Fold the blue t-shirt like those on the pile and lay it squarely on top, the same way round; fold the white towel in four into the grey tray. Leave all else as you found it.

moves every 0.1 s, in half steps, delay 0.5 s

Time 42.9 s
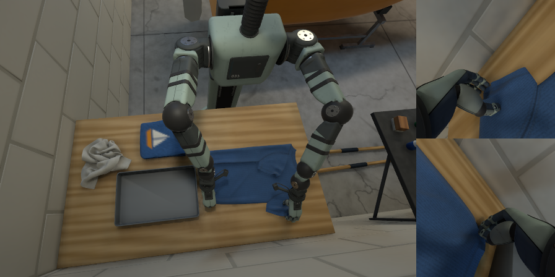C570 R511743262500600499510499401000t514541602i519547606m503545605r490539602e483635316 L598741250500600497489504599042t512488605i517433605m503434605r489433602e614649328

Lt501499500
hold
hold
Lt501498500
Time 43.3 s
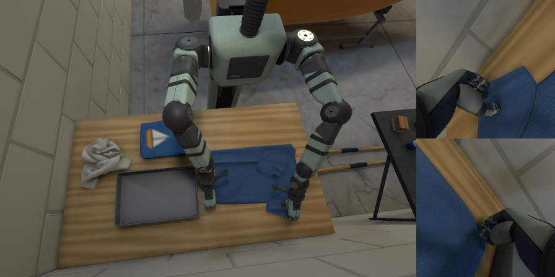C570 R511743262500600499510499401000t514541602i519547606m503545605r490539602e483635316 L598742250500600496489504599042t512488605i517433605m503434605r489433602e614650328

L499508504
hold
hold
Lt502498500
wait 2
Lt501499500i500501500r500503500
Lt501492500i500504500m500502500r500506500
Lt501485498i500508499m500504499
Lt502480497i500511498m500505499
L501508504t502476494i500513497m500507498r500503500
L501506504t501486497i500508499m500506500r500505500
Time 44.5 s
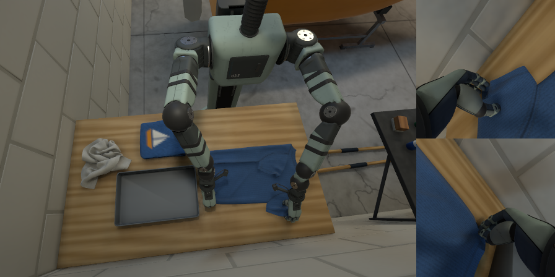C570 R511743262500600499510499401000t514541602i519547606m503545605r490539602e483636316 L598743250500600497489503599043t512489604i517433605m503433605r489433602e613650328

Lt500494499m500505500r500506500
L499504506t500503502m500503501r500506500
L499506506t500505502i500499500r500505500
Lt500506502i500499501m500501501r500504500
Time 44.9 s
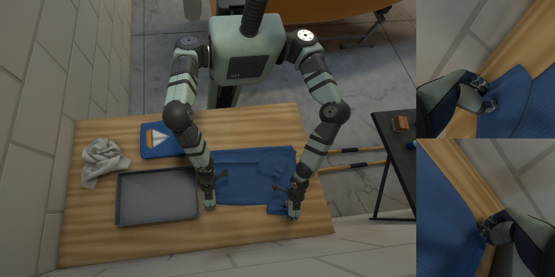C570 R511743262500600499510499401000t514541602i519547606m503545605r490539602e483636316 L598743250500600497489503599023t513475602i517442604m503438604r489438602e613650328

L501508506t499506502i500498501r500503500
L499510506t499506502m500500501
Lt499506502
Lt499506502r500501500
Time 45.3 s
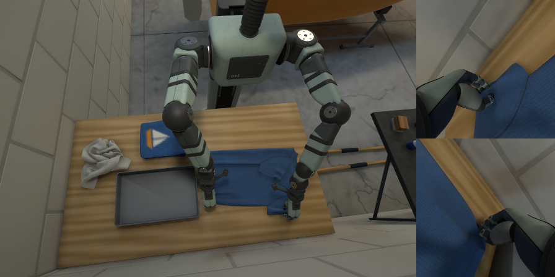C570 R511743262500600499510499401000t514541602i519547606m503545605r490539602e483635316 L598743250501600496489504599008t514467601i517448604m503443603r489444602e614650328

Lt499507502i500499500
L500510508t499508502i500497500m500498501r500497500
Lt499510502i500496500m500497501r500493500
Li500496501m500497501r500492500
Lt499511502m500497501
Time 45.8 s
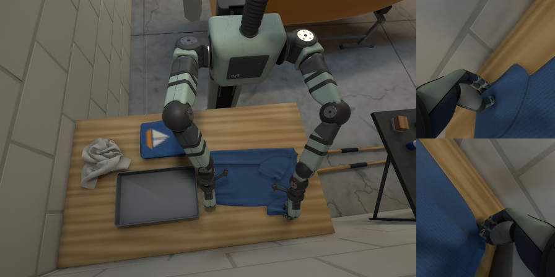C570 R511743262500600499510499401000t514541602i519547606m503545605r490539602e483635316 L598743250501600495489505599012t513470602i517446605m503444604r489448602e614650328

Lt499512502m500497501
Lt500505502m500498501r500502500
L500510508i500501500r500502500
Lt500499500i500504499m500500501r500505500
L502510508t501495499i500506499m500502500r500505500
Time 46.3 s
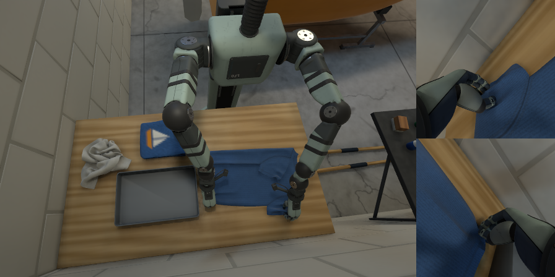C570 R511743262500600499510499401000t514541602i519547606m503545605r490539602e483636316 L598743250501600496489504599017t513473603i517442605m503443604r489442602e614650328

Lt501489497i500509498m500504499
L500508508t502484495i500510497m500506498
L500508508t502480491i500512495m500507498r500502500
Lt502485493i499510496r500502500
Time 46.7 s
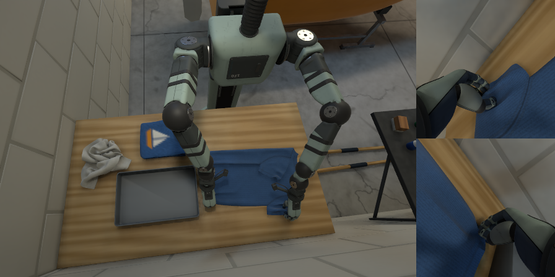C570 R511743262500600499510499401000t514541602i519547606m503545605r490539602e483636316 L598743250501600496489504599019t513474603i517442605m503442605r489443602e614650328

L499506506t502484492i499511496m501505499r500502500
L499506506i499512496r500502500
L501508506m500504500r500502500
Lt502486494i500512496r500502500
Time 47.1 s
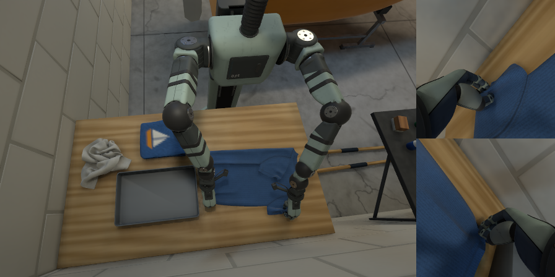C570 R511743262500600499510499401000t514541602i519547606m503545605r490539602e483636316 L598743251501600496489504599004t514464601i518450604m503446603r489447602e614650328

Lt503484492i500514495m500505499
L500508508t503483491r500502500
Lt502482491i499515495m500505499
Lt502482491m500505499
L500510508i498516494r500501500
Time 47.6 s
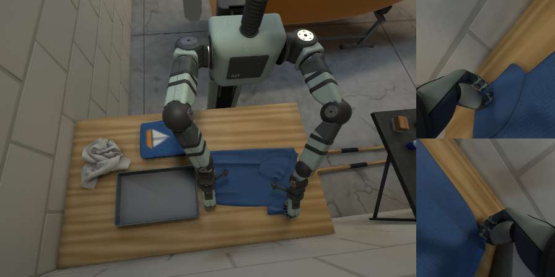C570 R511743262500600499510499401000t514541602i519547606m503545605r490539602e483635316 L598743251500600496489504599001t513463600i517449604m504449603r489450602e614650328

L500510508t502481490m501506499r500501500
hold
L502508508i500517494r500501500
Lr500501500
Lt503480489i500517493m500506498
Li499517493r500501500
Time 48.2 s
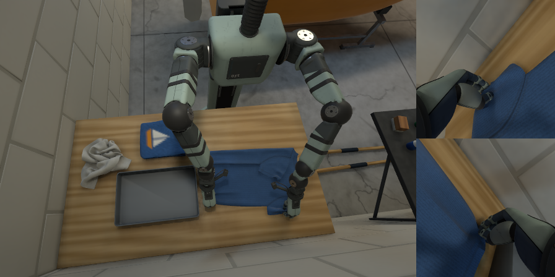C570 R511743262500600499510499401000t514541602i519547606m503545605r490539602e483636316 L598743252500600495489505599000t513462601i517449605m503451603r489452602e614650328

L499510506t502479489i498517493m500506498r500501500
hold
Lr500501500
Lm500506498
Lt503479489i499518493r500501500
hold
R500498502
R501488504 Lt502478488m501507497r500501500
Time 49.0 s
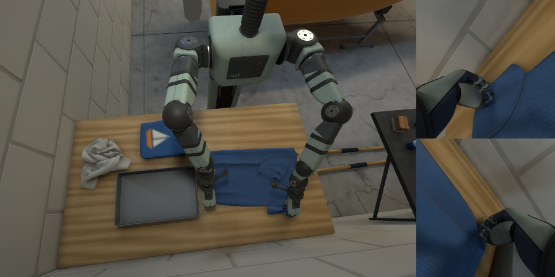C570 R511743262500600499510499401000t514541602i519547606m503545605r490539602e483636316 L598743252501600495489505599000t514463601i518450605m504452604r489454602e614650328

R500480502
R502474500502500502500 Lr500501500
R502478502t502518490i497482492m501492496r500501500
R503486503500500500500t501507497i498490496m501496498r499505500
Rt499494502i498498499m501502500r500506499
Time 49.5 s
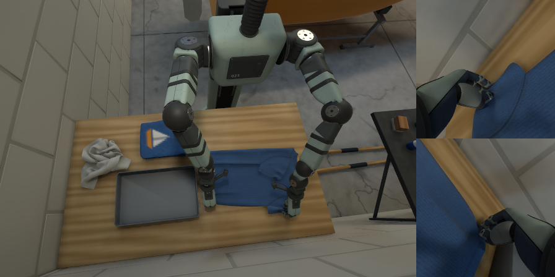C570 R511743262500600499510499401000t514541602i519547606m503545605r490539602e483635316 L598743252501600495489505599000t514462602i524453605m503452604r489455602e615650328

R500498502498500500500t499486503i498505499m501507500r500509500
R500496502t499489503i498501499m501503500
R501496504498500500500t500488502i499504499m500506500r500508501
R499496504498500498500t500497500i500501500m500501500r500504500
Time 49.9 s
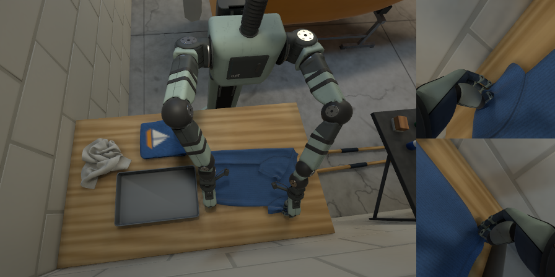C570 R512739262500600500510500401000t514541602i519547606m503545605r490539602e483632316 L598743252501600496489505599000t514462602i524453605m504452604r489456602e615649328

R499498504t500496500i500504500m500504500r500505500
R501498504498500500500t500499499i500502500m500501500r500502500
R501496504498500500500t500496500i500505500m500504500r500505500
Rt500498500i500502500m500502500r500502500
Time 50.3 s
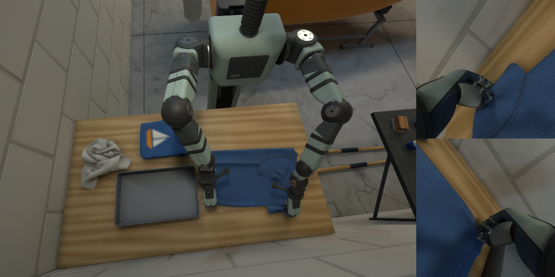C570 R512738263500600499510500401006t513531604i518549605m504550605r490547602e483631317 L598743252501600496489505599000t514462602i524453605m504452604r489456602e615649328

R500498502498500500500t500495500i500505500m500505500r500505500
R501498504t500493500i500507500m500507500r500507500
Rt500490500i500510500m500510500r500510500
Rt500491500i500509500m500509500r500509500
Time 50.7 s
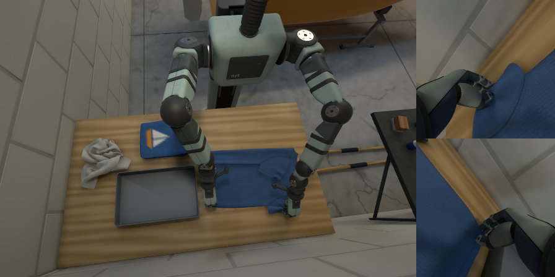C570 R512738263500600498510498401014t513526605i517552605m504552605r490552602e483630317 L598743252501600495489505599000t514462602i524453605m504452604r489456602e615649328

hold
hold
hold
R500500500t500499500
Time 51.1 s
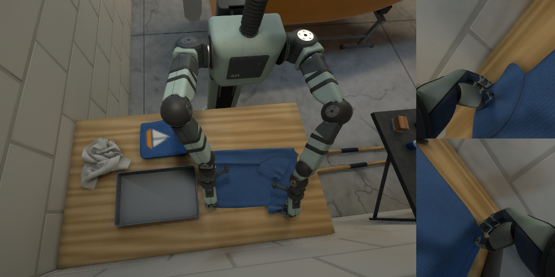C570 R512737264500600497511497401024t513521605i517557605m504558605r490558602e483630317 L598743252501600496489505599000t514462602i524453605m504452604r489456602e615649328

R500502500
hold
hold
hold
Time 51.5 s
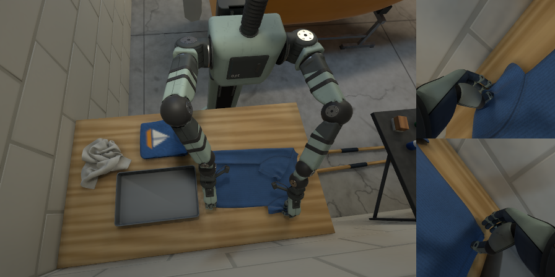C570 R512737264500600497511497401041t512513605i517566605m504567605r490567602e483630317 L598743252501600496489505599000t514462602i524453605m504452604r489456602e615649328

hold
R501508496498500498500
R502516491t500501500
R502520491498500498500i500499500m500499500
R502518491498500498500
R501512494
hold
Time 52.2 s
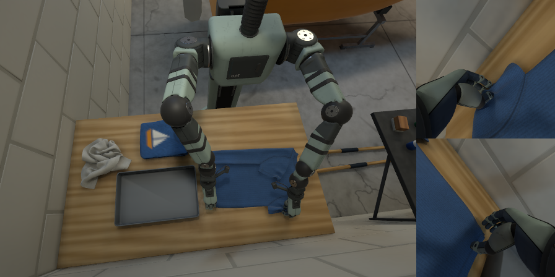C570 R512737264500600497510497401042t512512605i517566605m504567605r490567602e483630317 L598743252501600495489505599000t514462602i524453605m504452604r489456602e615649328

hold
R500498502
hold
R500502502
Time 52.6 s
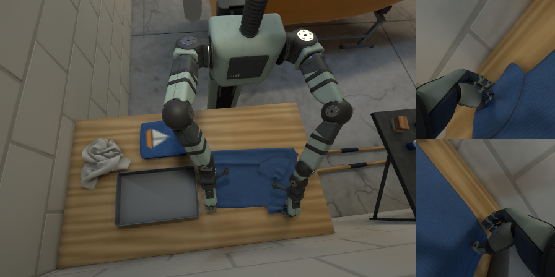C570 R512741262501600495510495401041t512513605i517566605m504566605r490567602e483634316 L598743252501600496489505599000t514462602i524453605m504452604r489456602e615649328

R500506500
R500508500
R500508500
R500508502
R500508502
L497510507
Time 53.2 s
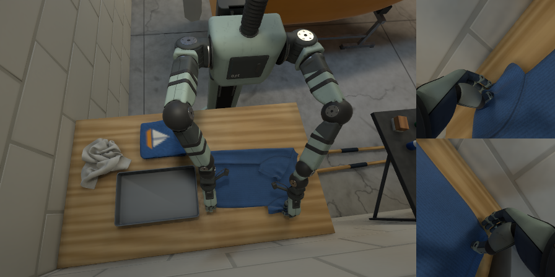C570 R512742261501600495510495401040t512513605i517566605m504566605r490567602e484635316 L598743252501600495489505599000t514462602i524453605m504452604r489456602e615649328

Rt501501500
R498508502
Rt501502500i500499500m500498500r500498500
Rt501504500i500498500m500499500r500495500
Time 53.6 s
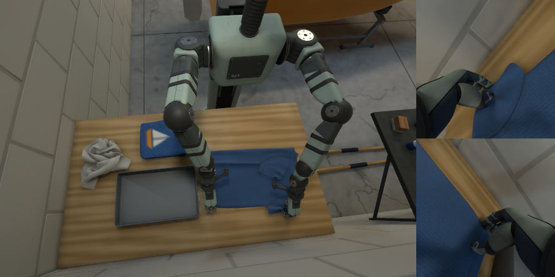C570 R512743261501600495510495401041t512512605i517566605m504566605r490567602e484636315 L598743252501600495489505599000t514462602i524453605m504452604r489456602e615650328

Rt501511499i500494500m500497500r500493500
Rt502518497i500491499m500496499
Rt502518497i500491499m500495499r500496500
Rt501513498i500493499m500494499r500496500
Rt500505499r500495500
R500504502t500499501r500495500
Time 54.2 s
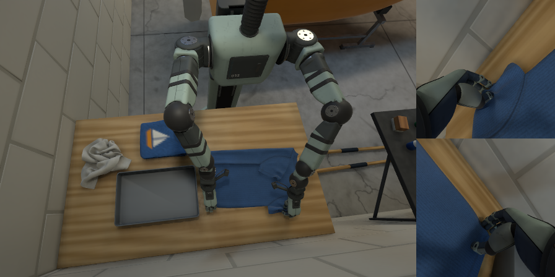C570 R512743261501600495510495401040t512512604i517564605m504564605r490564602e484636315 L598743252501600495489505599000t514462602i524453605m504452604r489456602e614650328

R498506502t500497501m500498500r500495500
R498506502t500496502i500501501
R498508502t499495502m500499501
Rt499495502
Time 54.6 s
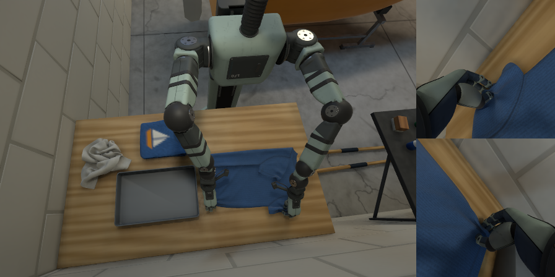C570 R512744261501600495510495401015t514529602i517555604m504559604r490558602e484637315 L598743252501600495489505599000t514462602i524453605m504452604r489456602e614650328

Rr500499500
Rt500494501i500501500r500501500
Rt499493501i500502500m500502500r500504500
Rt499492502i500503500r500507500
Rt499492502i500503500m500503500
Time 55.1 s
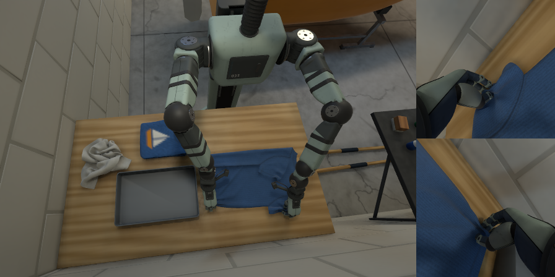C570 R512744261501600494510494401015t513528603i517555605m504556605r490552602e484637315 L598743252501600495489505599000t514462602i524453605m504452604r489456602e614650328

Rt499490502
R497508507t499493502i500499500m500499500r500499500
Rt500498501m500499500r500495500
Rt500504500i500496500m500497500r500494500
Rt501508498i500494498m500497499
Rt501509498i500493498m500496499
